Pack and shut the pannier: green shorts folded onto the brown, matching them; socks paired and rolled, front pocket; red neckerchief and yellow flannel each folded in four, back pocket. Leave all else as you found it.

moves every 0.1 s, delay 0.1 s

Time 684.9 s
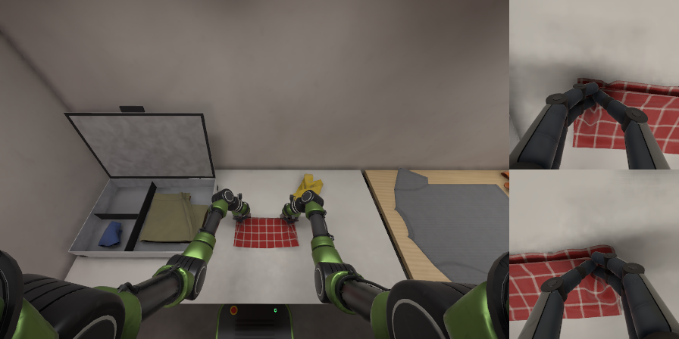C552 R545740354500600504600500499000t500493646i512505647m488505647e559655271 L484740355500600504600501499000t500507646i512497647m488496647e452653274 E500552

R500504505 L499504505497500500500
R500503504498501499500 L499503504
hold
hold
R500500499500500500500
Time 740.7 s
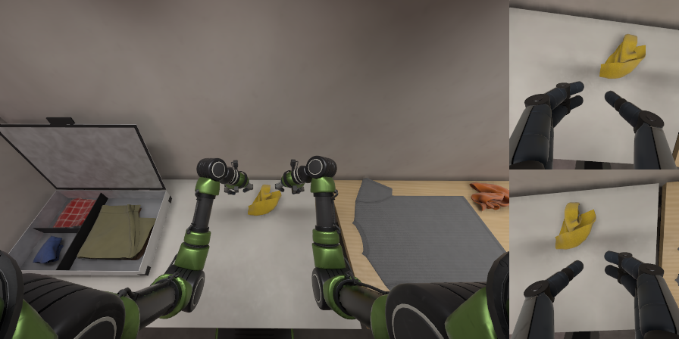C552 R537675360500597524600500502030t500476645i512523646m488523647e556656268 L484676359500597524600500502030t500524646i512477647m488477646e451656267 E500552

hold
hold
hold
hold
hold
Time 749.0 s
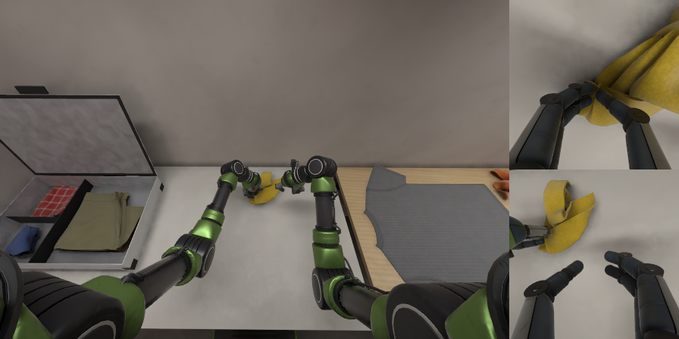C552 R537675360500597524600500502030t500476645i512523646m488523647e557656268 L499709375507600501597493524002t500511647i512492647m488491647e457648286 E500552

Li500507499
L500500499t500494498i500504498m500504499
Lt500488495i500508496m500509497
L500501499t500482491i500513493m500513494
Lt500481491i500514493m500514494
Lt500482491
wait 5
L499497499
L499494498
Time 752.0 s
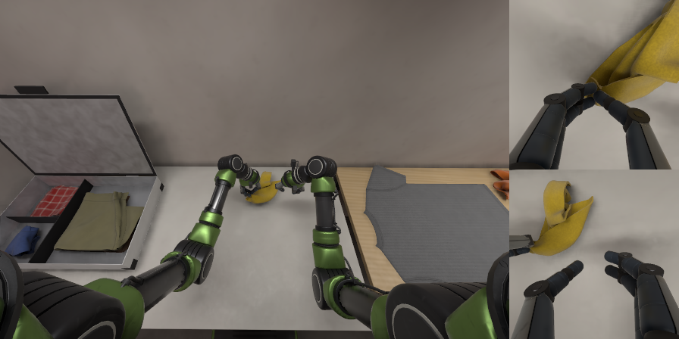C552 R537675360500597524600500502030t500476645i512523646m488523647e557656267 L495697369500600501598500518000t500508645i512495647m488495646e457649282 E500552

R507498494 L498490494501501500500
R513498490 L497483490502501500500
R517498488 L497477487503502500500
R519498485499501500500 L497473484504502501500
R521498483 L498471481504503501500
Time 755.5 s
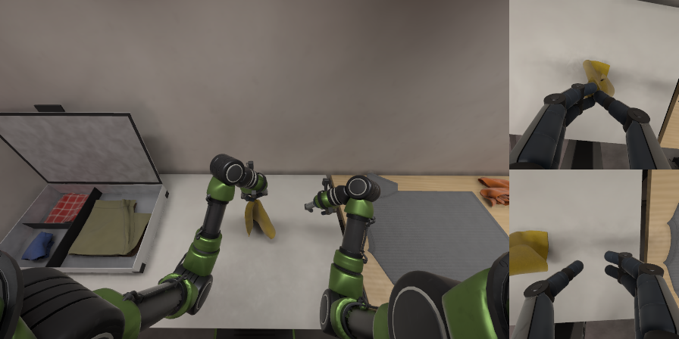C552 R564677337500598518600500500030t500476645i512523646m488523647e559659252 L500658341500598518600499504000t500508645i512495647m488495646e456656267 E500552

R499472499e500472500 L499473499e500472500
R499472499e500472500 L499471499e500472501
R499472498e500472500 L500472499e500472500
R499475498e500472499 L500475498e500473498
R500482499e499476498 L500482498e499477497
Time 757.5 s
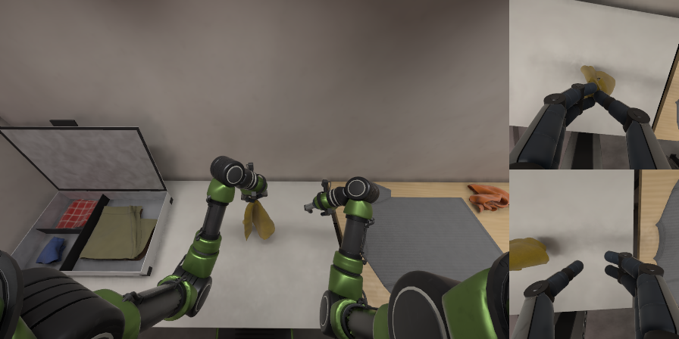C552 R564679337500598518600500500030t500476645i512523646m488523647e559658251 L500660341500598518600499504000t500508645i512495647m488495646e456655266 E500552

hold
hold
hold
hold
hold
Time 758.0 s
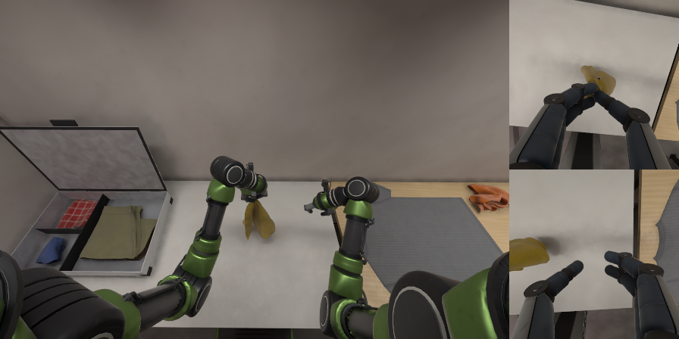C552 R564679337500598518600500500030t500476645i512523646m488523647e559658251 L500660341500598518600499504000t500508645i512495647m488495646e456655266 E500552

hold
hold
hold
hold
hold
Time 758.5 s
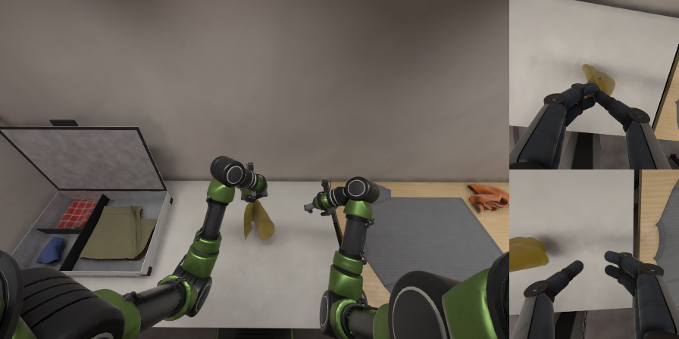C552 R564679337500598518600500500030t500476645i512523646m488523647e559658251 L500660341500598518600499504000t500508645i512495647m488495646e456655266 E500552

hold
hold
hold
hold
hold
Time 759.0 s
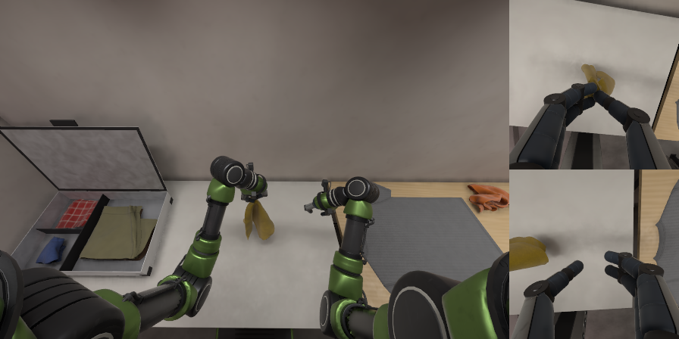C552 R564679337500598518600500500030t500476645i512523646m488523647e559658251 L500660341500598518600499504000t500508645i512495647m488495646e456655266 E500552

hold
hold
hold
hold
hold
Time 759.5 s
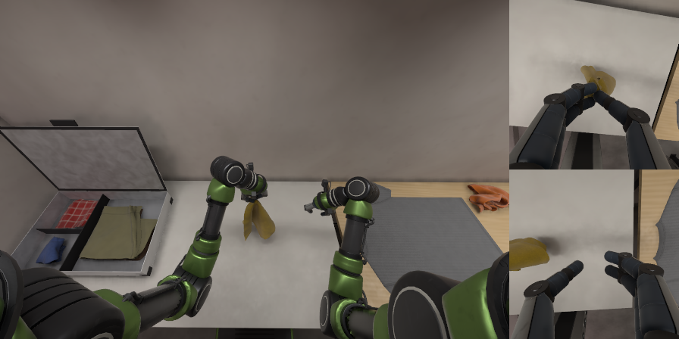C552 R564678337500598518600500500030t500476645i512523646m488523647e559658251 L500660341500598518600499504000t500508645i512495647m488495646e456655266 E500552

hold
hold
hold
hold
hold
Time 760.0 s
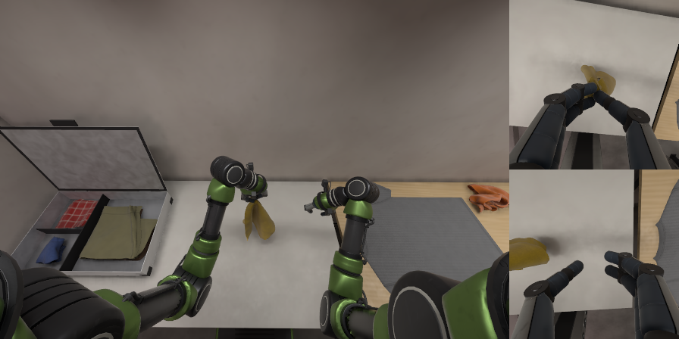C552 R564678337500598518600500500030t500476645i512523646m488523647e559658251 L500660341500598518600499504000t500508645i512495647m488495646e456655266 E500552

hold
hold
hold
hold
hold
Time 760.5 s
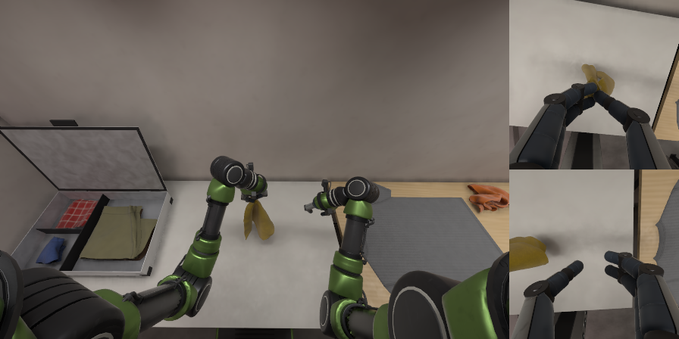C552 R564678337500598518600500500030t500476645i512523646m488523647e559658251 L500660341500598518600499504000t500508645i512495647m488495646e456655266 E500552

hold
hold
hold
hold
hold
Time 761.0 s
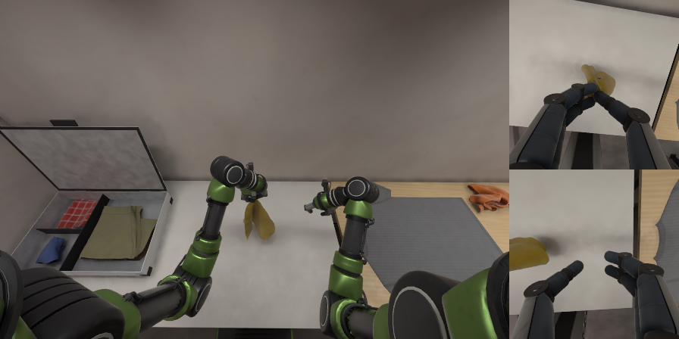C552 R564678337500598518600500500030t500476645i512523646m488523647e559658251 L500660341500598518600499504000t500508645i512495647m488495646e456655266 E500552

hold
hold
hold
R497502499503500500500t500497500i500503500m500503500 L503498504
R496506498506500500500t500490500i500510500m500510500 L507497509
R492511497510500500500 L513495517
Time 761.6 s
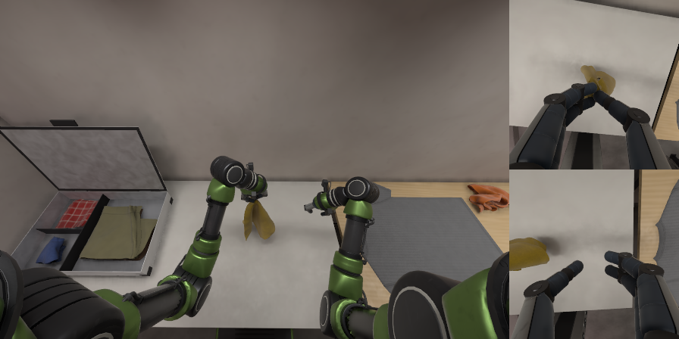C552 R564679337500598518600500500032t500475645i512524646m488523647e559658251 L500660342500598518600499504000t500508645i512495647m488495646e456655266 E500552

R490515497513500500500 L516494522501500500500
R487518497517500500500 L519493525
R485519497519500500500 L519493526
R482520496519499500500 L519493526501500500500
R480520496519499499500 L518493525
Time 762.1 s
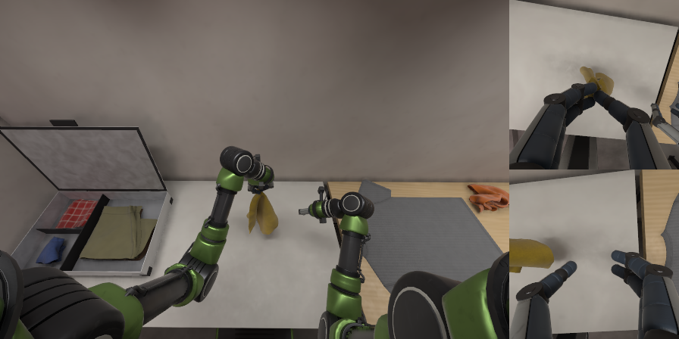C552 R559686337500592539600500500050t500466645i512533646m488533647e554658234 L508658352500598518600500504000t500508645i512495647m488495646e462651277 E500552

R477520496517499499500 L516493523
R475521497516500499500 L515494520501500500500
R473522497515500500500 L513495518
R470523497514500500500 L513495517502500500500
R468522497514499500500 L512495516
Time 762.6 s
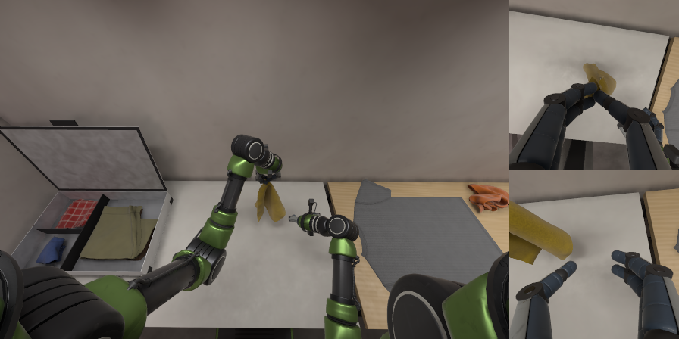C552 R551693337500582557600499501050t500466645i512533646m488533647e553656220 L514656360499598519600500504000t500508645i512495647m488495646e466647283 E500552

R465521497514499500500 L511495515
R464519497514499500500 L511495515
R464518498514500500500 L510496514501500499500
R464515498514499500500 L510496514
R465512499514499500500 L510496513
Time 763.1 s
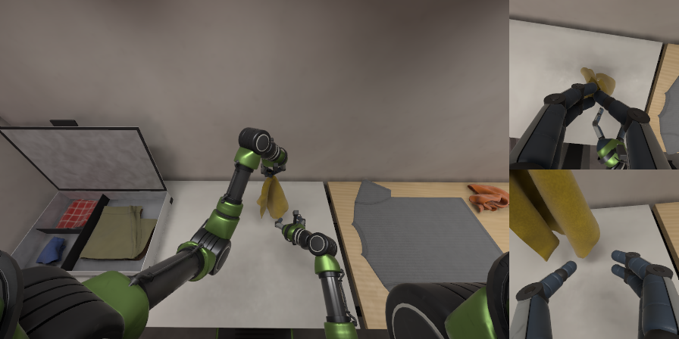C552 R536702337500568573600499501050t500466645i512533646m488533647e560652210 L519654368499598520600500504000t500508645i512495647m488495646e469643290 E500552

R466510502514499499500 L510496513501500500500
R466508506514499499500 L510496513
R469506511513499499500 L508496512
R472504513511499500500 L507496510
R477502512509499500500 L505497507
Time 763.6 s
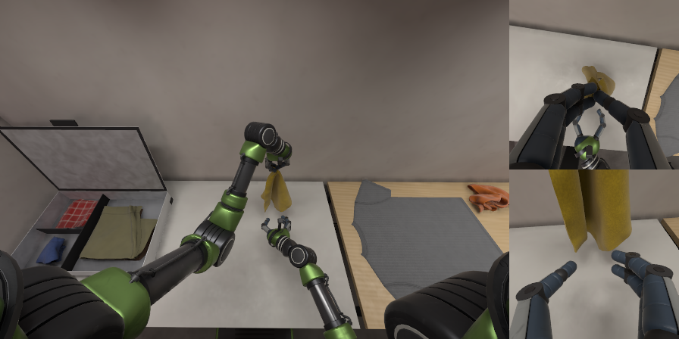C552 R523706339500554584600497502050t500466645i512533646m488533647e567653213 L523653373499598521600500504000t500508645i512495647m488495646e472640293 E500552

R482501509506499500500 L504498505
hold
R495499501502500500500 L500499500
R498499499
hold
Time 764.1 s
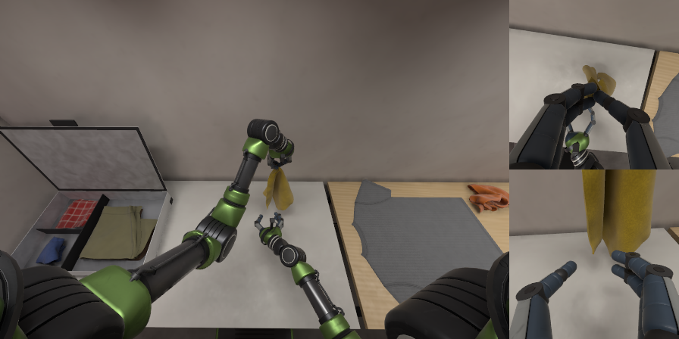C552 R517706342499547588600497502050t500466645i512533646m488533647e569654218 L525652376499598521600500504000t500508645i512495647m488495646e473638295 E500552

hold
hold
hold
hold
hold
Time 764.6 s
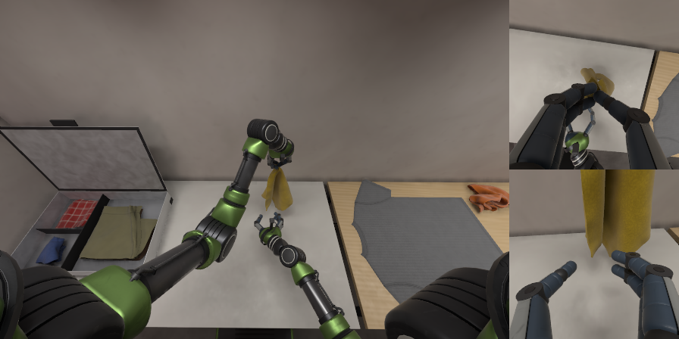C552 R517706342499547588600497502050t500466645i512533646m488533647e569654218 L524652376499598521600500504000t500508645i512495647m488495646e473638295 E500552

hold
hold
hold
hold
hold
